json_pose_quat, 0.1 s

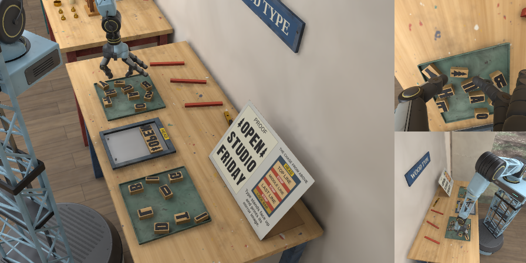R 619 31 933, 1 -3 -100, 59 -81 3, 56, tips 0 -40 176, 30 124 157, 0 39 178, -30 124 157. Base. Camera -603 -1003 2139, 64 31 -71, 49 -87 5
{"arm": {"position": [0.619, 0.031, 0.933], "rotation": [0.017, 0.951, 0.308, 0.002], "gripper": 0.056, "thumb": [0.000, -0.040, 0.176], "index": [0.030, 0.124, 0.157], "middle": [0.000, 0.039, 0.178], "ring": [-0.030, 0.124, 0.157]}, "base": [0.000, 0.000, 0.000]}

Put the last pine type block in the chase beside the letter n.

{"arm": {"position": [0.618, 0.030, 0.929], "rotation": [0.017, 0.952, 0.306, 0.002], "ring": [-0.030, 0.124, 0.158]}}
